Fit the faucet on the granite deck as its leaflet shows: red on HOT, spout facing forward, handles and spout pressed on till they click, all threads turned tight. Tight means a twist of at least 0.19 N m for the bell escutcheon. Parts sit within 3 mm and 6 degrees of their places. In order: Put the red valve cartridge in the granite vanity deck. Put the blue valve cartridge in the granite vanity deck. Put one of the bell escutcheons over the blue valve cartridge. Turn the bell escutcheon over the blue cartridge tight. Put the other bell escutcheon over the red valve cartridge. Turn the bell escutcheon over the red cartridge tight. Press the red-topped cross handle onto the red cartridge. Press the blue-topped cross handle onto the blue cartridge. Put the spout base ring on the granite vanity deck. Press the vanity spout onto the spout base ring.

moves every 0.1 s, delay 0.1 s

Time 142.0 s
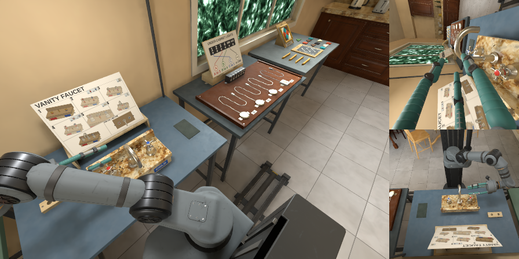C548 R415632338570520569541568439052e410581288

hold
hold
hold
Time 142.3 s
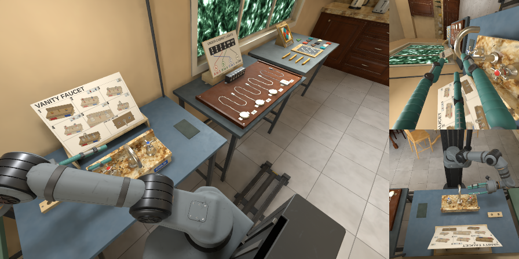C548 R415632338570520569541568439052e410581288

done
